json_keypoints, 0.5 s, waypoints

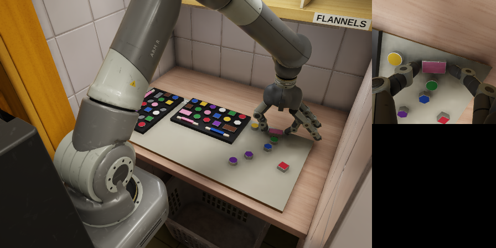R 608 -196 41, 6 0 -100, 26 -96 2, 52, tips 0 -38 176, 30 125 157, 0 37 178, -30 124 157. Camera -145 -361 647, 64 45 -63, 55 -83 -4
{"arm": {"points": [601.7, -195.9, 161.1, 599.0, -161.6, 40.7, 617.9, -230.9, 41.9], "thumb": [0.0, -38.2, 176.2], "index": [30.3, 124.9, 156.7], "middle": [0.0, 36.9, 178.0], "ring": [-30.3, 124.2, 156.9]}}

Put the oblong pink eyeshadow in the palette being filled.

{"arm": {"points": [601.6, -196.1, 154.6, 602.3, -173.7, 34.4, 614.8, -219.3, 35.3], "thumb": [0.0, -31.4, 175.4], "index": [30.3, 124.8, 156.8], "middle": [0.0, 28.5, 178.0], "ring": [-30.3, 124.1, 157.0]}}
